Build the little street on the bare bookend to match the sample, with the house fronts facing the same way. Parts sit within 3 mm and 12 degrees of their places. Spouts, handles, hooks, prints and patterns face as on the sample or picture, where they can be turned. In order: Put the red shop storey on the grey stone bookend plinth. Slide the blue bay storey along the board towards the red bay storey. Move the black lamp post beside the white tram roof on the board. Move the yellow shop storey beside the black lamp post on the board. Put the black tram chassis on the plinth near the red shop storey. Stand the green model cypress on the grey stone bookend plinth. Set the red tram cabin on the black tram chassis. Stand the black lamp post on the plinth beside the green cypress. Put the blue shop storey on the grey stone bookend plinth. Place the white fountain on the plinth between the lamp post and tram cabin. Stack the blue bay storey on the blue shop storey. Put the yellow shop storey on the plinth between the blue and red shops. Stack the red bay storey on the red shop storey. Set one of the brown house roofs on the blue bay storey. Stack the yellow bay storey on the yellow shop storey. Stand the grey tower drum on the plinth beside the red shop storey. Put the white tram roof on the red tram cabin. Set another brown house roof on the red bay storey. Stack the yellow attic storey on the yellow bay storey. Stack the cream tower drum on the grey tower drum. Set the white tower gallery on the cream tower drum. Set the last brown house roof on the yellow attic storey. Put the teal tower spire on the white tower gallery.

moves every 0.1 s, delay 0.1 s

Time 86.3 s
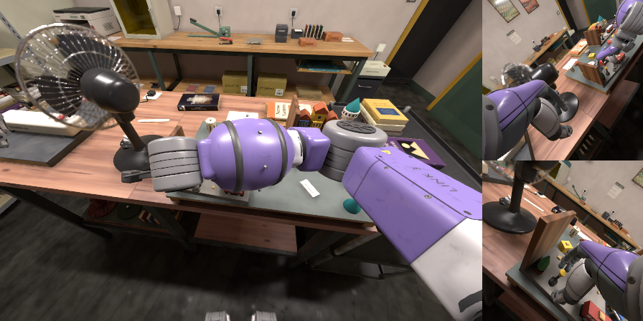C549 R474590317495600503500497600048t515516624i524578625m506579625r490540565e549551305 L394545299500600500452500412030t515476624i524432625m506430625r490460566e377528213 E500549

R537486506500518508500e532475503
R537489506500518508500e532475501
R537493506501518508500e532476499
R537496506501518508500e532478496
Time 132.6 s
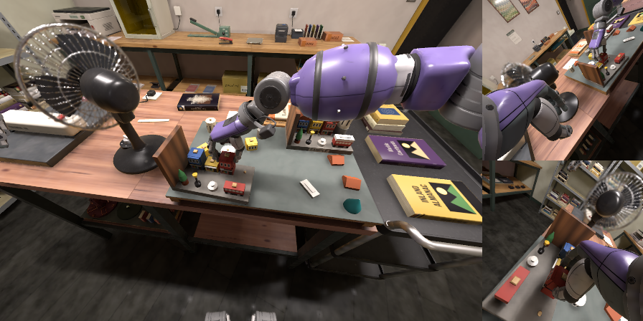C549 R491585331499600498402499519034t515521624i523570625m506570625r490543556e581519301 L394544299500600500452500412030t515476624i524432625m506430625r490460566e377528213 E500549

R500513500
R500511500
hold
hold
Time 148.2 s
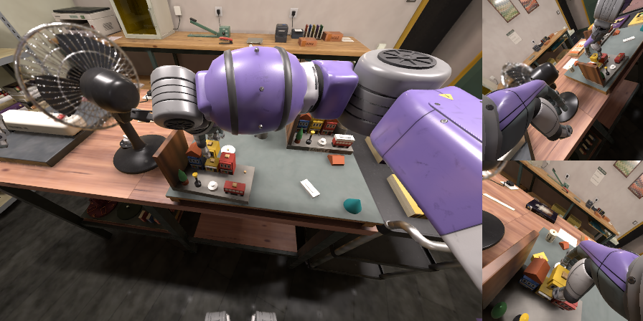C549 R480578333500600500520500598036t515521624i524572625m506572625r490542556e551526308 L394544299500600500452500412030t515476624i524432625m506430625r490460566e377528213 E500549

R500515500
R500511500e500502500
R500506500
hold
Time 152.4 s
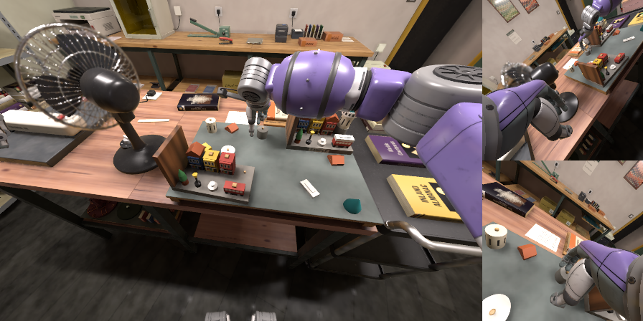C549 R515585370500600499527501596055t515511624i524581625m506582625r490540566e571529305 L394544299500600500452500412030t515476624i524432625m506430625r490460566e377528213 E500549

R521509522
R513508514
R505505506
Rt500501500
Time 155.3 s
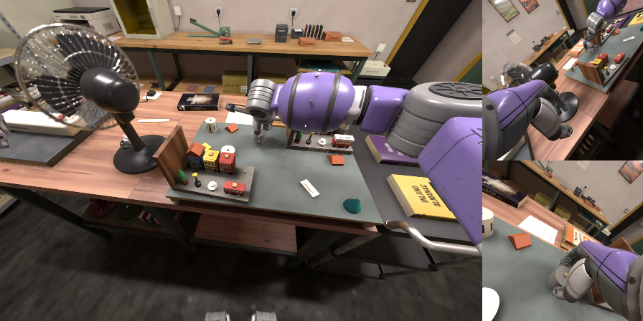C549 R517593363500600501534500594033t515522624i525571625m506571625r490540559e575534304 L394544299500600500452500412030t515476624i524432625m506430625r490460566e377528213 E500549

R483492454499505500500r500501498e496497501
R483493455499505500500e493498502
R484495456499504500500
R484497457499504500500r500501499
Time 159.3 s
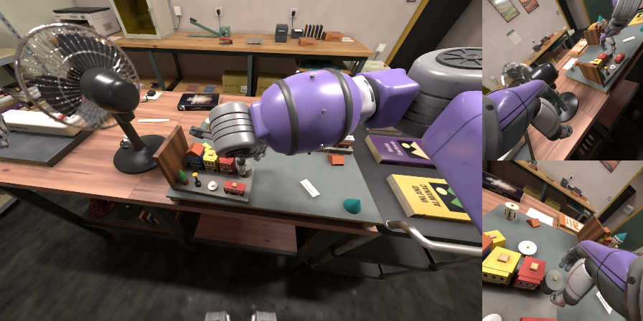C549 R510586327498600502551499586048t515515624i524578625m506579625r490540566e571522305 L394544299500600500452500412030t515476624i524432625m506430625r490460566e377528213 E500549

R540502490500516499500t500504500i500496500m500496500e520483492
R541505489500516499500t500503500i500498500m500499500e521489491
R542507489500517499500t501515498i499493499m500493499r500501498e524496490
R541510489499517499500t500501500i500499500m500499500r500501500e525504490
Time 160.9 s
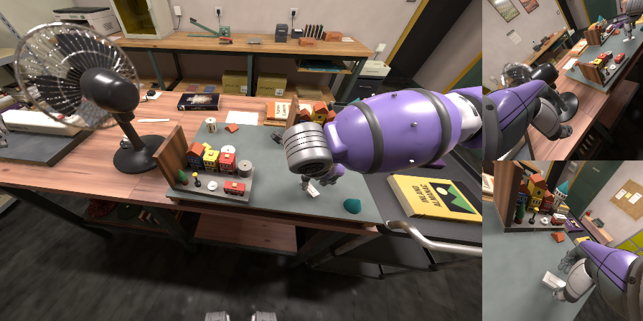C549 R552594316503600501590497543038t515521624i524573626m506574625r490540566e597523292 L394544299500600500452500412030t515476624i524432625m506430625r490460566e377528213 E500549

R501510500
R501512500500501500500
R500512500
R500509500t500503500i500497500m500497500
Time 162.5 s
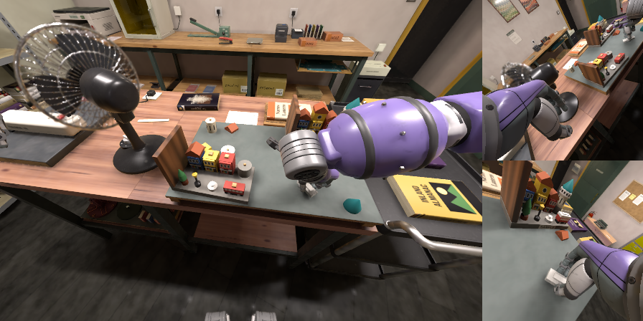C549 R549597316502600501588497548020t515528624i523563626m506563625r490541563e595525293 L394544299500600500452500412030t515476624i524432625m506430625r490460566e377528213 E500549

R460484497500481500500m500492497e473488515
R459485497500480500500r500500497e474490514
R459484497500480500500e472485512
R459484497500480500500i498490497r500501497e468477510
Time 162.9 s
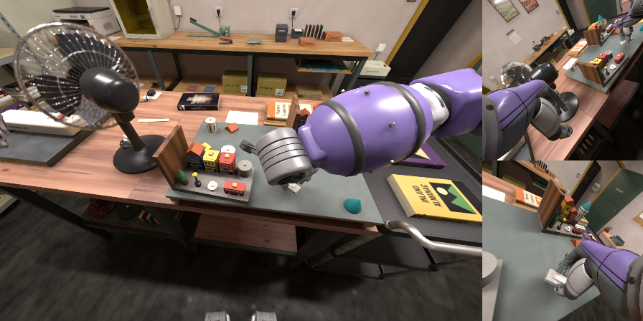C549 R533591314502600502572497569020t515528624i524562626m506563625r490541560e586520299 L394544299500600500452500412030t515476624i524432625m506430625r490460566e377528213 E500549

R460486497500481500500e469476508
R460488497500481500500
R459489497500480501500t501518495r500501498
R459492497500480501500
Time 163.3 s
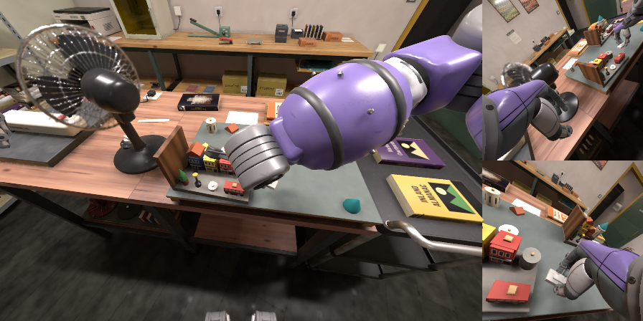C549 R514585313502600503547497588020t515528624i524562626m506563625r490542557e570512304 L394545300500600500452500412030t515476624i524432625m506430625r490460566e377528213 E500549

R460495497500480501500
R462499497500481500500e475496504
R471503498500486500500
R482506499500491500500
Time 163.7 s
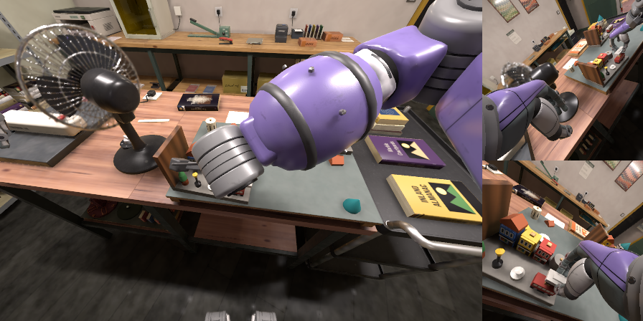C549 R500584312502600503525497597020t514528624i524562626m506563625r490542556e563511305 L394545299500600500452500412030t515476624i524432625m506430625r490460566e377528213 E500549

R492504499
hold
R500500500500500501500
hold
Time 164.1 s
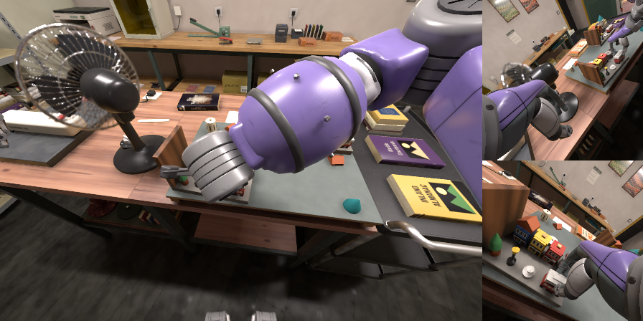C549 R497585312501600503520497598020t514528624i524562626m506563625r490542556e559512306 L394545299500600500452500412030t515476624i524432625m506430625r490460566e377528213 E500549

R500500500500501501500
R501501500501503504500
R502501500502506506500
R502502500502505505500
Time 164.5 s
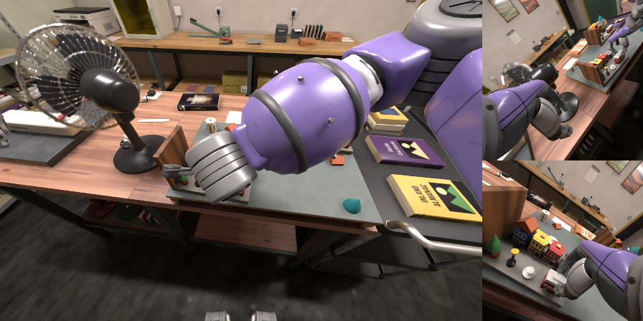C549 R497586312497600504523497597020t514528624i524562626m506563625r490542556e560512306 L394545299500600500452500412030t515476624i524432625m506430625r490460566e377528213 E500549

R500503500
R500504500
R500503500
R500502500
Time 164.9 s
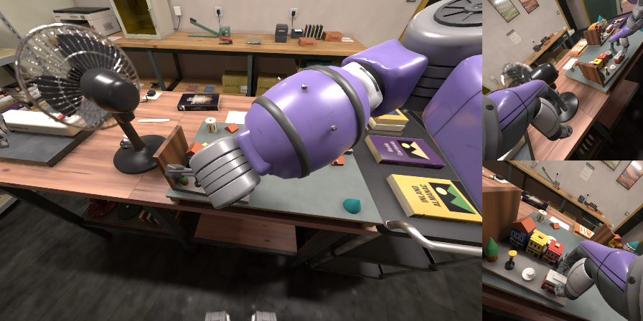C549 R497587312494600505526496596020t514528624i524562626m506563625r490542556e561514306 L394545299500600500452500412030t515476624i524432625m506430625r490460566e377528213 E500549

hold
hold
R500502500t503521493i499488496m499490496r500501500
R500504500t504527491i498486495m499488495
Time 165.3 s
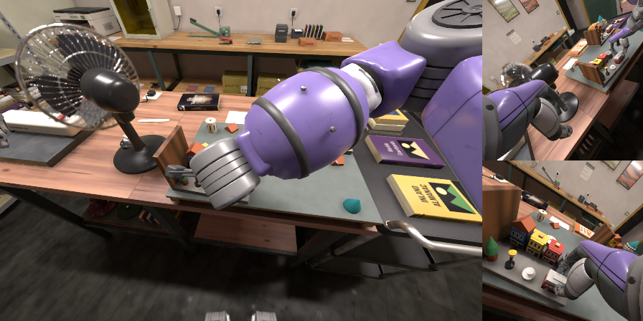C549 R497587312494600505526496596019t514528624i524562626m506563625r490543556e561515306 L394545299500600500452500412030t515476624i524432625m506430625r490460566e377528213 E500549

R500507500t504528490i498485494m499487494
R500508500
R500507500m500488495
R500507500i497486495
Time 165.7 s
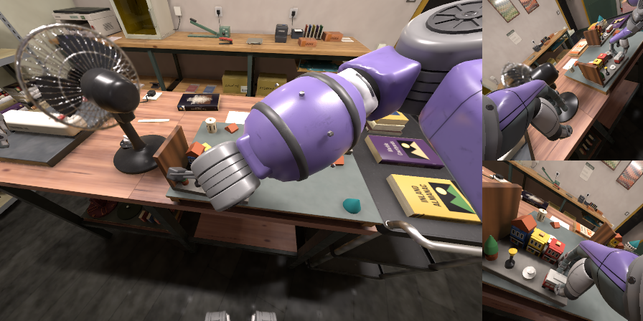C549 R497588312494600506526496596019t514528624i525561625m506563624r490543556e561516306 L394545299500600500452500412030t515476624i524432625m506430625r490460566e377528214 E500549

hold
hold
R500503500t503522493i498489496m499491497
R500501500t501507498i499496499m500497499
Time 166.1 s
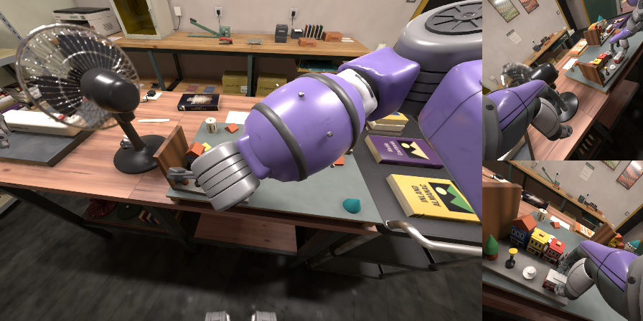C549 R497588312494600505526496596019t514528624i524561625m506563625r490543556e561516306 L394545299500600500452500412030t515476624i524432625m506430625r490460566e377528214 E500549

R500501500t500499500i500501500m500501500
R500501500t500499500
Rt500499500i500502500m500502500
R500500500t500498500i500502500m500502500
Rt501495500i500507500m500506500r500499502
R500498500t501498500i500505500m500503500r500498504
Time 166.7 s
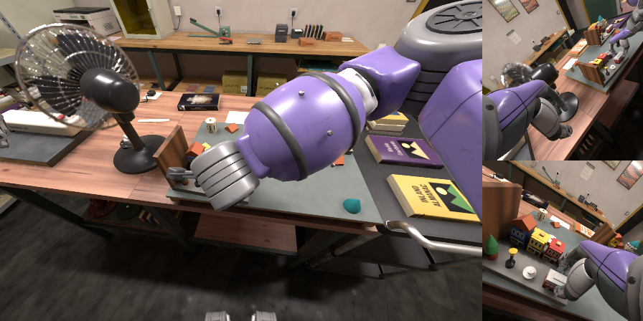C549 R497588312494600505526497596026t513524624i524565625m506566625r490543556e561516306 L394544299500600500452500412030t515476624i524432625m506430625r490460566e377528213 E500549

R500495500t501494500i500508500m500507500r500499505
R500492500t501490500i500511500m500511501r500499505
R500490500i500511500m500511501r500499505e501489498
R501490500r500499504e502490498
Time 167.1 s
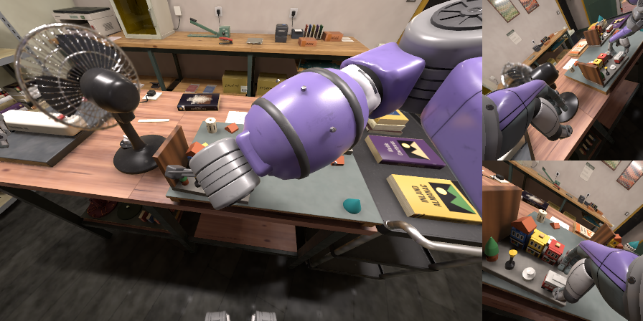C549 R497586312494600505526496597046t515516624i524576626m506577625r490541562e561513306 L394544299500600500452500412030t515476624i524432625m506430625r490460566e377528213 E500549

R505490502500502500500r500499503
R512491505500505500500
R523493509500510499500
R532497512499514499500
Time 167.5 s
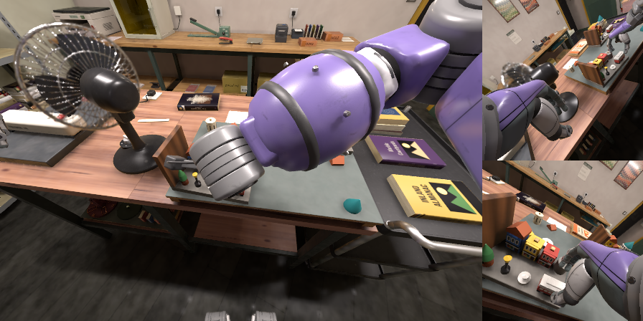C549 R499582313495600506529496596053t515512624i524581625m506581626r490540566e563511305 L394544299500600500452500412030t515476624i524432625m506430625r490460566e377528213 E500549

R539500515499517499500e528499493
R544503517499519499500e530500491
R545505517499520499500e529501490
R545506518499520499500
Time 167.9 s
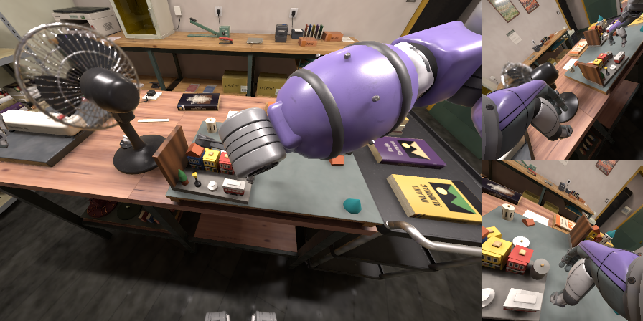C549 R515582318497600505550497587053t515512624i524581625m506581626r490540566e574511302 L394544299500600500452500412030t515476624i524432625m506430625r490460566e377528213 E500549

R545508518499520499500
R545509517499520499500
R545509517499520499500
R546508517499520499500e521505489
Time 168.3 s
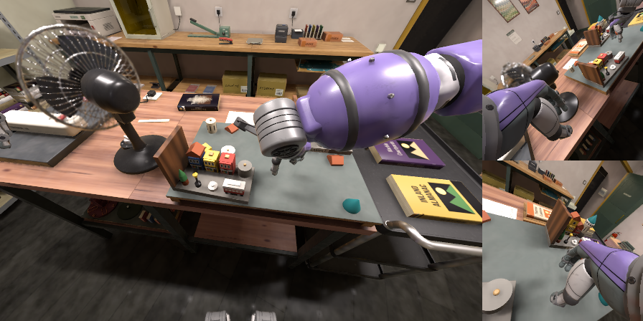C549 R535586327499600504575498567053t515512624i524581625m506581626r490540566e588515297 L394545300500600500452500412030t515476624i524432625m506430625r490460566e377528213 E500549

R545508518500520499500e520503489
R545508518500520499500
R544507518499520499500
R545507517499519500500
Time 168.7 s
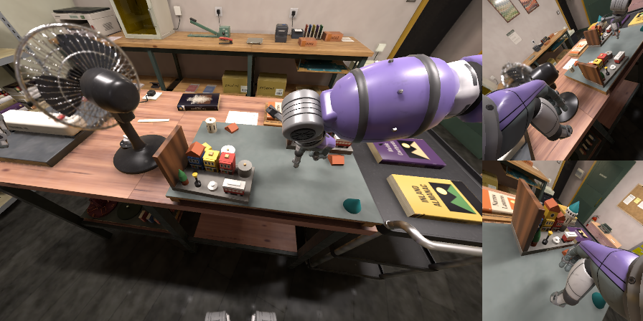C549 R552588333501600503589498546053t515512624i524581625m506581626r490540566e594516293 L394544299500600500452500412030t515476624i524432625m506430625r490460566e377528213 E500549

R545506517499519500500
R545505517499520499500e510504493
R541504516499518499500e504502497
R538503515500517500500e503502498
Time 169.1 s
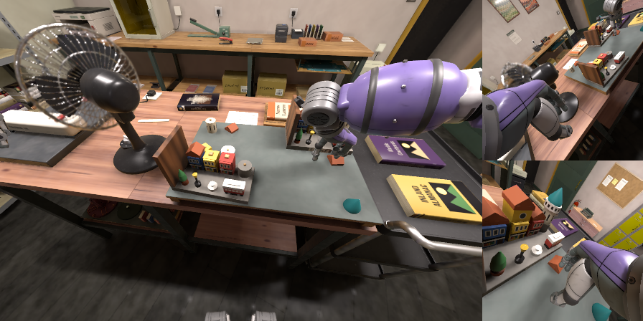C549 R573591341502600500599498516053t515512624i524581625m506581626r490540566e600519289 L394544299500600500452500412030t515476624i524432625m506430625r490460566e377528213 E500549

R527503511500512500500
R517503506500507500500
R508501503500503499500
hold
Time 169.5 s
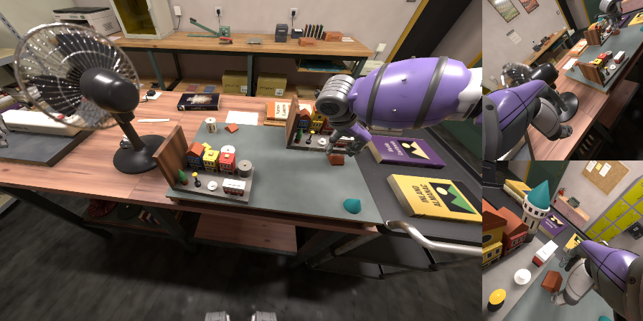C549 R582592345501600499600499501053t515512624i524581625m506581626r490540566e600520289 L394544299500600500452500412030t515476624i524432625m506430625r490460566e377528213 E500549

hold
hold
hold
R499504500
R499508501
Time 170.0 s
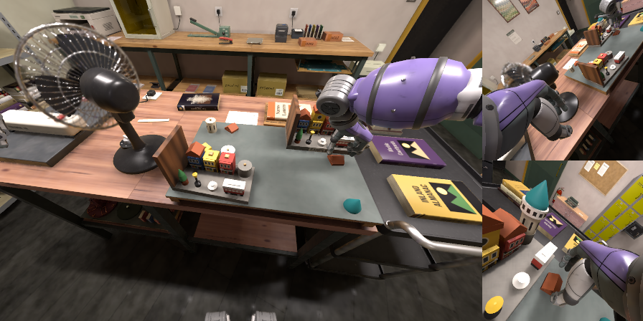C549 R583592345502600499600498500053t515512624i524581625m506581626r490540566e600520289 L394544299500600500452500412030t515476624i524432625m506430625r490460566e377528213 E500549

R500514501501501500500
R500517500
R500515500
R500511500t500504500i500497500m500497500
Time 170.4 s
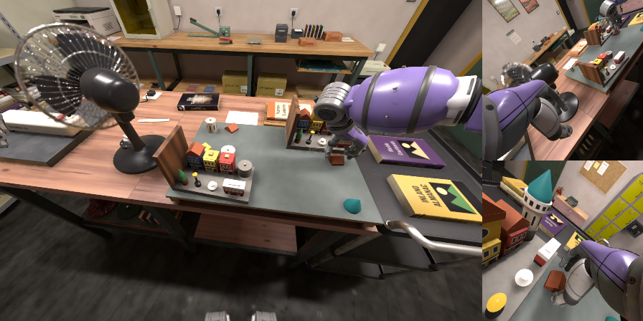C549 R583598345502600500600498500053t515512624i524581625m506581626r490540566e600524290 L394544299500600500452500412030t515476624i524432625m506430625r490460566e377528213 E500549

R500506500t500506500i500495500m500494500
R500504499i500495500
Rt500504500i500495500m500494500
Rt500504500i500495500m500494500
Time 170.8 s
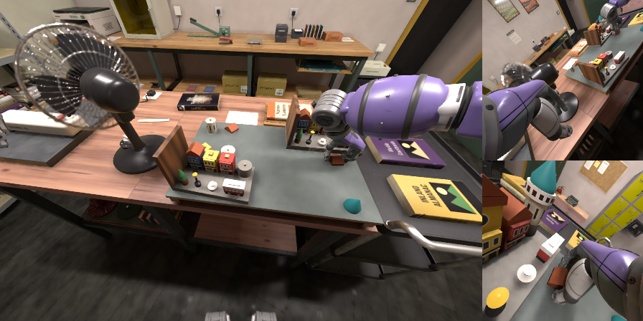C549 R583600345502600500600498500044t515517624i524577625m506576626r490540566e599524290 L394544299500600500452500412030t515476624i524432625m506430625r490460566e377528213 E500549

Rt500504500i500495500m500494500
Rt500504500i500495500m500494500
R501498501t500499500i500497500m500500499
R500495500t501514497i499494498m500493497r500500499
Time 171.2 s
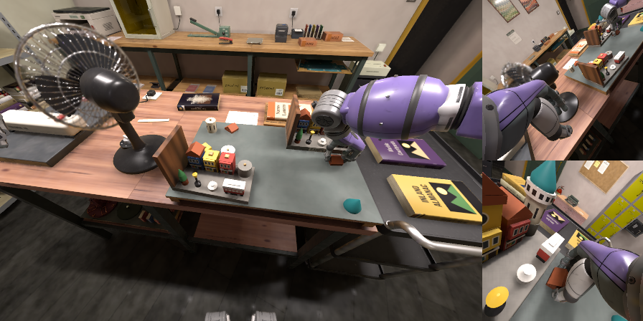C549 R583600345502600500600498500037t515518625i524571626m506570626r490540566e599524290 L394544299500600500452500412030t515476624i524432625m506430625r490460566e377528213 E500549

R495492499500498500500t502529492i498488497m499487495r500500497
R488492498500495500500t504539486i498483495m499482493
R477491497500490500500t503537487r500500497e495492503
R467491496500486500500t503537487i498481495m500481493r500500497e492491505
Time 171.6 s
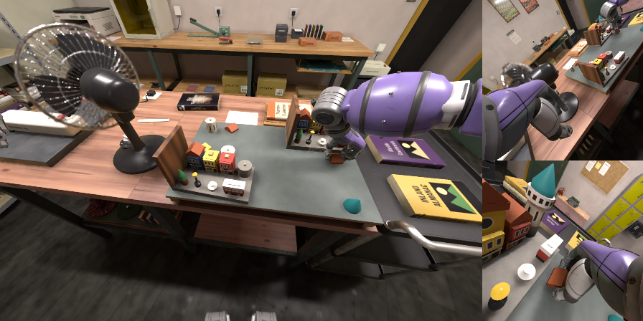C549 R581598345502600500600498503034t515521624i524570625m506570625r490540563e599523290 L394544299500600500452500412030t515476624i524432625m506430625r490460566e377528213 E500549

R461491495500483500500e491491506
R459492494499482500500r500500497e490493507
R457490493499481500500e488493508
R457489494500482500500r500501497e485492509
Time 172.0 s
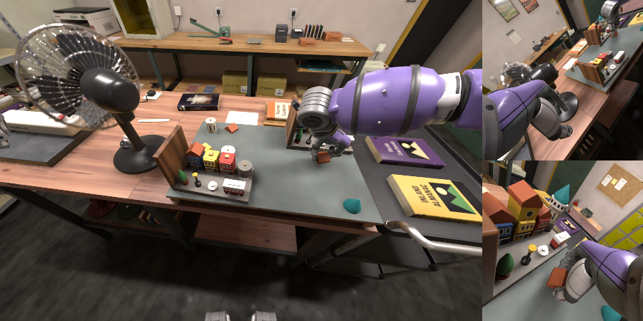C549 R566594342502600501597498525034t515521624i524570625m507570625r490540560e596520293 L394545299500600500452500412030t515476624i524432625m506430625r490460566e377528213 E500549

R457489494500482501500e484492509
R457488494500482501500e483491509
R458488494500482500500t505537486r500501499
R457487493500481500500
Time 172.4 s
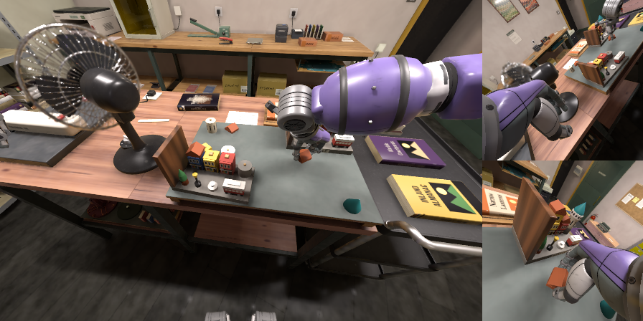C549 R546589339502600501585498552034t515521624i524570625m507570625r490541557e587516297 L394544299500600500452500412030t515476624i524432625m506430625r490460566e377528213 E500549

R458486494500482500500
R457485494500482500500r500501499e478489508
R456485494500481500500e478488507
R457485494499481501500e478490506
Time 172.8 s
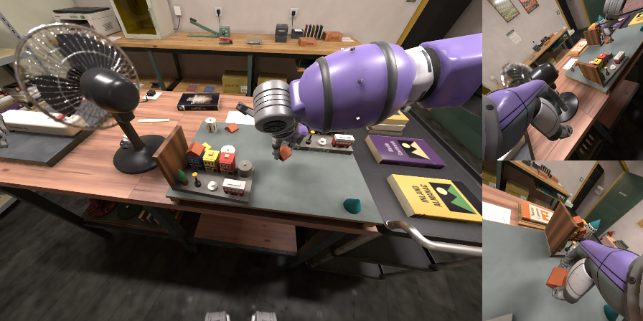C549 R528583337502600502569497573033t516521624i524570626m507570625r490542556e578512301 L394544299500600500452500412030t515476624i524432625m506430625r490460566e377528213 E500549

R457486494499481501500e478490505
R457487494500482500500
R457489494500481500500
R457493493500481501500
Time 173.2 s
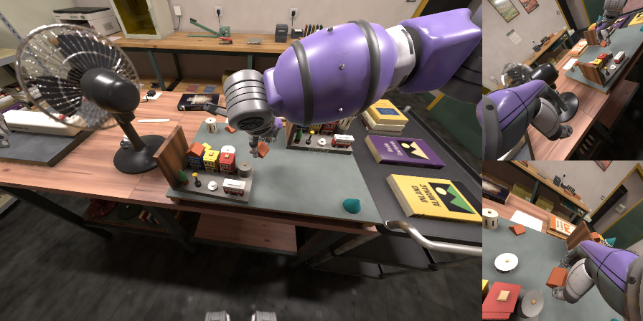C549 R513578335501600502550498587033t516521624i524570626m507570625r490543556e571509302 L394545300500600500452500412030t515476624i524432625m506430625r490460566e377528213 E500549

R459496494500482501500
R463499495500484500500e478498504
R473503496500488500500
R483505497500493501500
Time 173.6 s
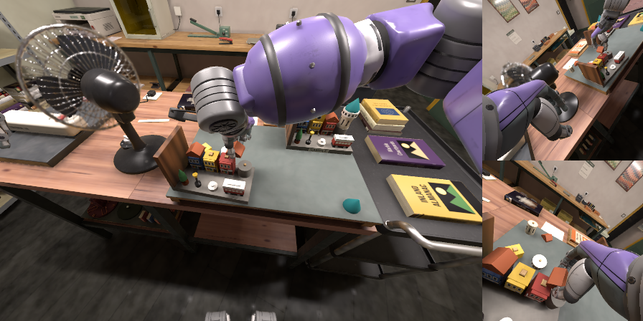C549 R496576332501600502526498596033t516521624i524570626m507570625r490543556e562509304 L394545299500600500452500412030t515476624i524432625m506430625r490460566e377528213 E500549

R492504499500497501500
hold
hold
hold
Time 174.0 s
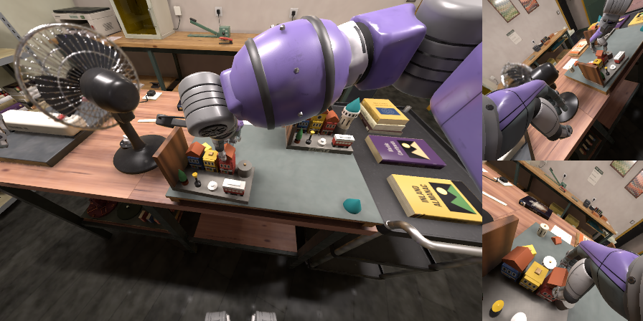C549 R491577331500600502520498598033t516521624i524570626m507570625r490543556e559509305 L394544299500600500452500412030t515476624i524432625m506430625r490460566e377528213 E500549

R501501500501498502500
R502503499501497503500
R502504499501498503500
R501504500
